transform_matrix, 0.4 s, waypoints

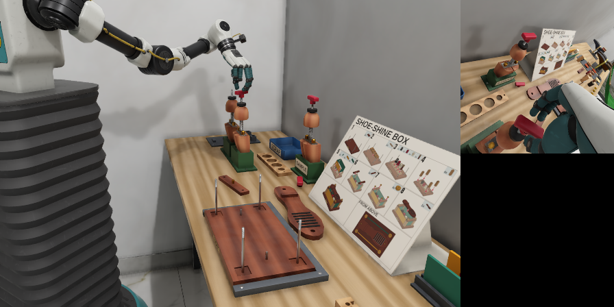R 575 -386 315, 0 1 -100, -28 -96 -1, 29, tips 15 25 124, 24 68 125, 6 69 125, -9 39 64, -21 39 58. Base. Camera -636 -1089 536, 80 50 -33, 53 -85 -1
matrix: 0.959 -0.285 0.000 0.575 -0.285 -0.959 0.007 -0.386 -0.002 -0.006 -1.000 0.315; gripper: 0.029; thumb: 0.015 0.025 0.124; index: 0.024 0.068 0.125; middle: 0.006 0.069 0.125; ring: -0.009 0.039 0.064; little: -0.021 0.039 0.058
base: 0.000 0.000 0.000

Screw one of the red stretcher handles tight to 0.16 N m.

matrix: 0.928 0.372 -0.006 0.575 0.372 -0.928 0.006 -0.386 -0.003 -0.007 -1.000 0.322; thumb: 0.015 0.024 0.124; ring: -0.010 0.040 0.066; little: -0.021 0.039 0.059
